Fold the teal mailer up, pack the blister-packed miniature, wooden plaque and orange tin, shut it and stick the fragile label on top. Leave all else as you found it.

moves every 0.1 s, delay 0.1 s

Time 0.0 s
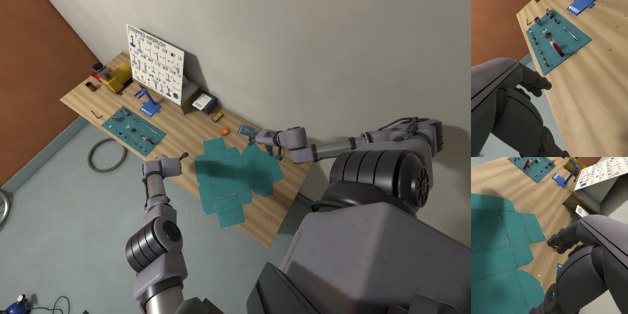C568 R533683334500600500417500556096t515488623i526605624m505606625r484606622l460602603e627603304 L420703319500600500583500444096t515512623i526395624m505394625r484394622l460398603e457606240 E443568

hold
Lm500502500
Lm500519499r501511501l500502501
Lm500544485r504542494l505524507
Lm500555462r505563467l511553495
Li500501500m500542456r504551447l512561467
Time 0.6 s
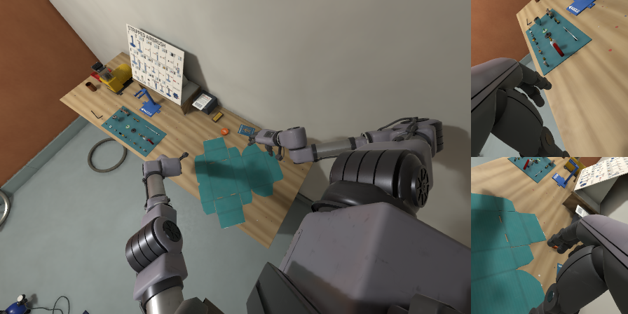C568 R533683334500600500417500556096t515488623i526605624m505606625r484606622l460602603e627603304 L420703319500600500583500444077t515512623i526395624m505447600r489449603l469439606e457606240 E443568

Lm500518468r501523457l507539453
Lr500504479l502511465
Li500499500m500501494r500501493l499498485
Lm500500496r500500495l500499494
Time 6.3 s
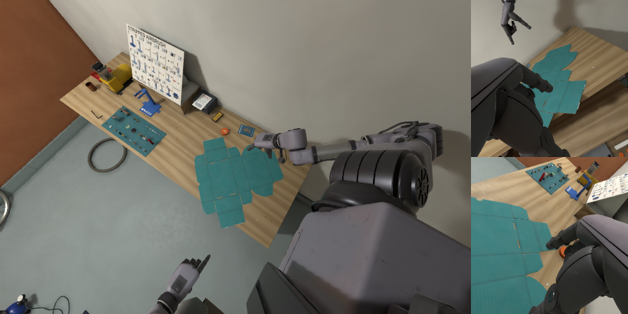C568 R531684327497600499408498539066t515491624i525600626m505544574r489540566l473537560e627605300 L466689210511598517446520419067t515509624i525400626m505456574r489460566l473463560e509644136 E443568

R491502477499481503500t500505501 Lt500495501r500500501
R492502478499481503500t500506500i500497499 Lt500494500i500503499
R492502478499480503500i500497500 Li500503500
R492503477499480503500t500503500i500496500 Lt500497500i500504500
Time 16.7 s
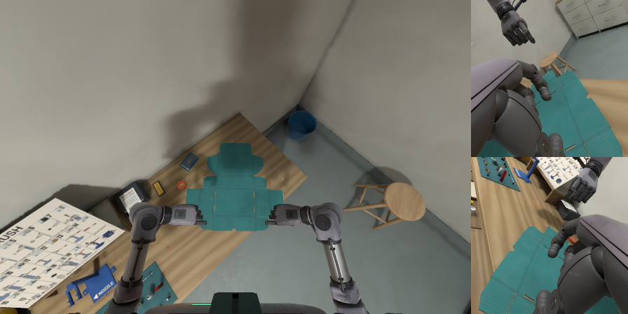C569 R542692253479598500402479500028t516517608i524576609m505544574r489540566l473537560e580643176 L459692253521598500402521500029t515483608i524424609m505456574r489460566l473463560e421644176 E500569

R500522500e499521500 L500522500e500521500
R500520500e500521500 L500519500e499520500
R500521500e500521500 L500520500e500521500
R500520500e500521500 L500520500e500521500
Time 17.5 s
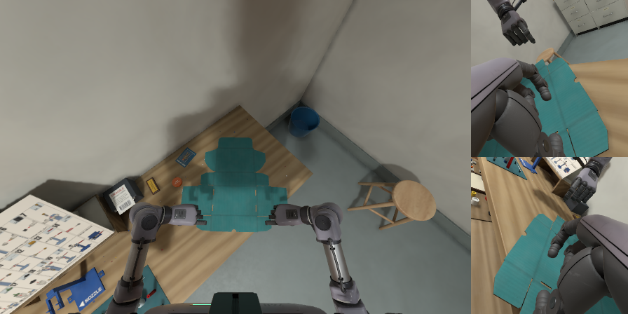C569 R545688250479598500402479499028t516517608i524576609m505544574r489540566l473537560e585643173 L461689249521598500402521499029t515483608i524424609m505456574r489460566l473463560e424643172 E500569

L500500500
hold
hold
R496520499 L499520500
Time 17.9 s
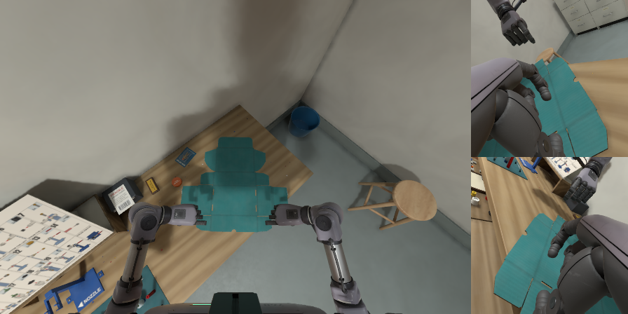C569 R543690249479598500402479500028t516517608i524576609m505544574r489540566l473537560e582644172 L459691249521598500402521500029t515483608i524424609m505456574r489460566l473463560e421645172 E500569

R493539497500501500500 L498539500500501500500
R490545496 L497545499
R492543497500501500500 L499543499500501500500
R494536498 L500536500
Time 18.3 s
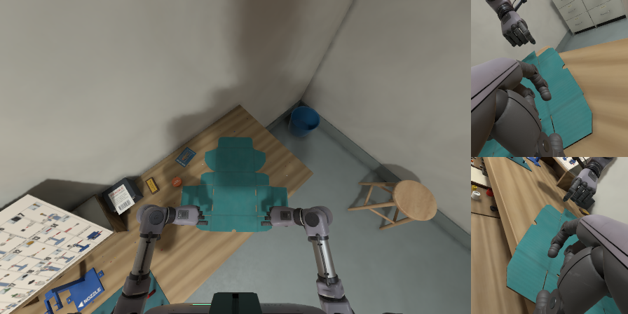C569 R540709247478598500402478501028t516517608i524576609m505544574r489540566l473537560e570647173 L459709249522598499402522501029t515483608i524424609m505456574r489460566l473463560e427647175 E500569

R497526499 L502526500
R498515500 L502514500
hold
R501500500 Lt499501501
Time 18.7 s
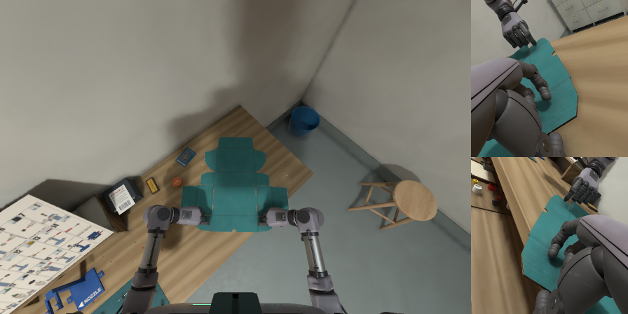C569 R539715247479598500402479501028t516517608i524576609m505544574r489540566l473537560e567648174 L459713249521598500402521501027t516482607i524424609m505456574r489460566l473463560e430648176 E500569

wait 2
Lt499502502
Lt498502502
R502499500
hold
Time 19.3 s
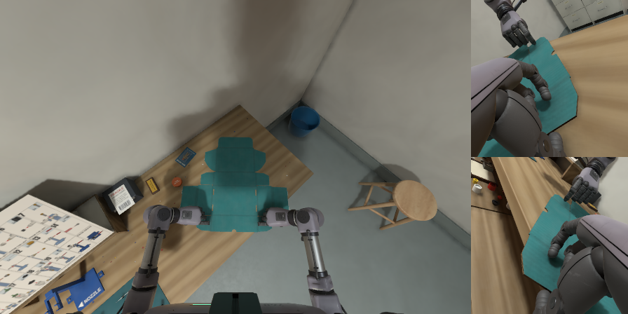C569 R539714247479598500402479501028t516517608i524576609m505544574r489540566l473537560e568648174 L459713249520598500402520501028t516482607i524424609m505456574r489460566l473463560e431648176 E500569

hold
Lt498502502
hold
R498500500 L504503500t498503503
R493498500 L509502500
R492497500 L510502500
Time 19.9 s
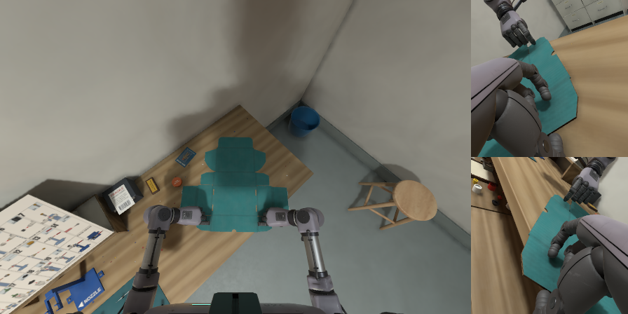C569 R537714248479598501402479501028t516517608i524576609m505544574r489540566l473537560e566649174 L460713249520598500402520501030t515485609i524424609m505456574r489460566l473463560e432649176 E500569

hold
R500497500500500501500 L504500499500500497500
R500492500500500503500 L504495499500500495500t499499501
R500487500500500507500 L504489500500500491500
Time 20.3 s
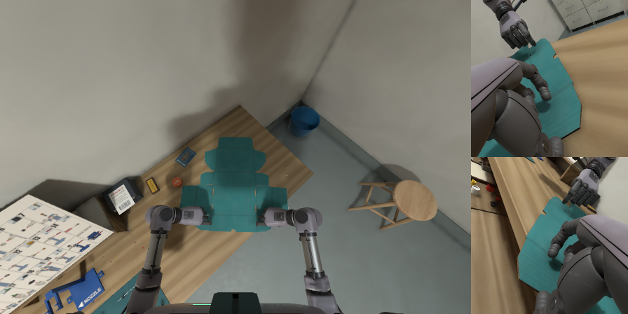C569 R537712248477597501403477501029t516516608i524576609m505544574r489540566l473537560e566648174 L462712248522598500402522501032t514487610i524424609m505456574r489460566l473463560e432649176 E500569

R499485500500500512500 L502484500500500487500t500497499
R497483500500500516500 L502482500500500484500t500495499
R496483500500500518500t499503499 L504483500500500482500t501494498
R495484500500500519500 L506483500500500480500
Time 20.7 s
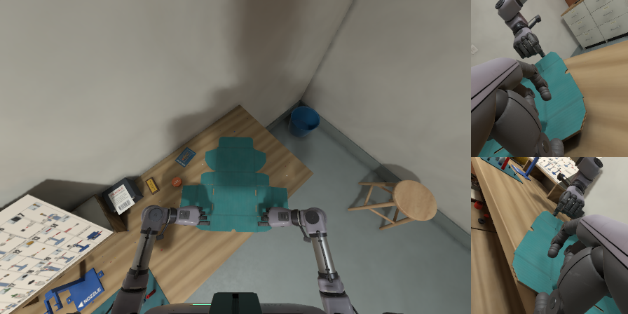C569 R536705247458591500409458501030t515515608i524576609m505544574r489540566l473537560e578646174 L463705249541591500409541501033t514488610i524424609m505456574r489460566l473463560e420646176 E500569

R494485501500500519500 L508483500499500480500t501493498
R491485500500500520500t500504500 L511484500499500480500t501493499
R487486500501500520500 L515485499499500479500t501494499
R482489500501500517500 L521489499500500482500t501495500
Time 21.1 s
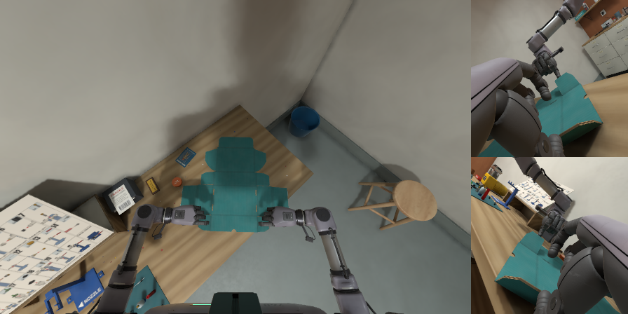C569 R530696247433574501426433500026t515519607i524576609m505544574r489540566l473537560e585645177 L468697249567574499426567501026t515480607i524424609m505456574r489460566l473463560e414645179 E500569

R475495501500500511500 L527494499500500489500
R471499501500500506500t500500501 L529497499500500494500t501499501
R469501501500500504500t500500501 L529501499500500496500t500501501
R471505500500500503500t500499501 L529505499500500496500
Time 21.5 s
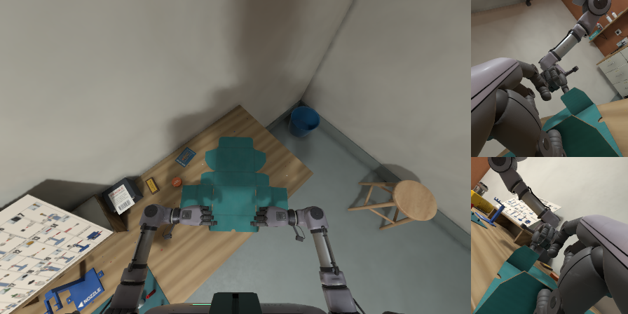C569 R518696248426568501432426501026t515518609i524576609m505544574r489540566l473537560e574648177 L481696248574568499432574501025t516480608i524424609m505456574r489460566l473463560e425648179 E500569

R472510500500500503500 L529510500500500497500t500502500
R475515501500500503500t501499500 L525514500500500497500t500502500
R480518501500500503500 L520518500t500502500
R486515500 L513515500500500498500t500502500
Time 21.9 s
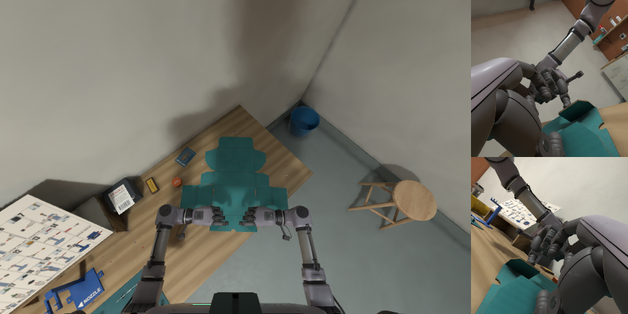C569 R509701248424565501435424501028t516517609i524576609m505544574r489540566l473537560e562651180 L490701248576565499435576501028t516482608i524424609m505456574r489460566l473463560e437651182 E500569

R494508500 L506508499
R506495500500500499500t500499499 L494495499500500501500
R521481499500500497500 L481481500500500503500t500501500
R532472499499500497500 L469472500500500503500
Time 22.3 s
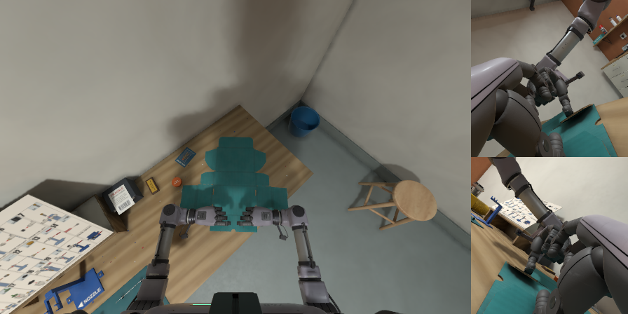C569 R511699248425566501434425500028t516517608i524576609m505544574r489540566l473537560e564650179 L488699248575566500434575501028t516483608i524424609m505456574r489460566l473463560e434650181 E500569

R537471499499500497500 L462471500500500503500
R538473505500500496500 L461473506500500504500
R536476513500500494500 L464477515500500506500
R529486528500500491500 L472487529500500509500
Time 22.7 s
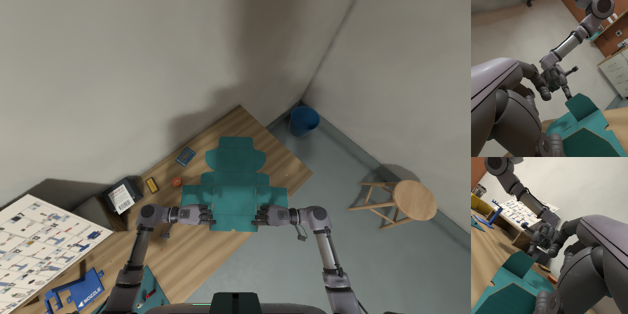C569 R528688252431572500428431501028t516516608i524576609m505544574r489540566l473537560e584645178 L470688252569572499428569501028t516483608i524424609m505456574r489460566l473463560e414645180 E500569

R521500542500500488500 L481499542500500512500
R515509551500501486500 L486508552500500514500
R513512553500500485500 L488512554500500515500
R513512552500500485500 L489513553500500515500
